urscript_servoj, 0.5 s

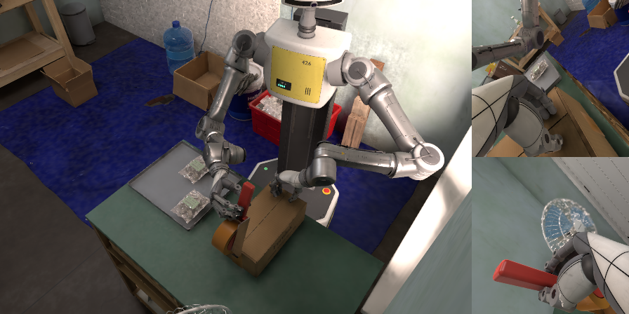R joints 42 13 -31 97 18 -36 102, 752 80 1082, 22 97 -13, 98 -22 4, 17, tips 15 29 134, 25 59 135, 8 65 136, -11 72 131. L joints 43 59 -47 127 90 -61 -41, 513 136 892, 17 -9 -98, 23 97 -5, 35, tips 14 -25 134, 25 -77 135, 7 -77 135, -11 -77 131. Torso joints 698. Base. Camera 1318 389 2003, -59 -33 -73, -47 88 -3
servoj([0.7315, 0.2285, -0.5462, 1.6877, 0.3074, -0.6318, 1.7754]) # right
rq_move(213) # right
set_thumb([0.015, 0.029, 0.134]) # right
set_index([0.025, 0.059, 0.135]) # right
set_middle([0.008, 0.065, 0.136]) # right
set_ring([-0.011, 0.072, 0.131]) # right
servoj([0.7556, 1.0363, -0.8123, 2.2088, 1.5650, -1.0625, -0.7223]) # left
rq_move(168) # left
set_thumb([0.014, -0.025, 0.134]) # left
set_index([0.025, -0.077, 0.135]) # left
set_middle([0.007, -0.077, 0.135]) # left
set_ring([-0.011, -0.077, 0.131]) # left
set_torso([0.698])
set_base([0.000, 0.000, 0.0000])

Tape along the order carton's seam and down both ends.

servoj([0.6660, 0.2073, -0.5634, 1.7604, 0.2051, -0.5781, 1.7211]) # right
rq_move(250) # right
set_thumb([0.019, 0.069, 0.118]) # right
set_index([0.023, 0.047, 0.129]) # right
set_middle([0.006, 0.051, 0.129]) # right
set_ring([-0.011, 0.061, 0.127]) # right
servoj([0.7457, 1.0330, -0.8162, 2.1973, 1.5649, -1.0565, -0.7363]) # left
rq_move(151) # left
set_thumb([0.013, -0.019, 0.135]) # left
set_index([0.025, -0.079, 0.136]) # left
set_middle([0.006, -0.077, 0.135]) # left
set_base([0.000, 0.000, 0.0003])
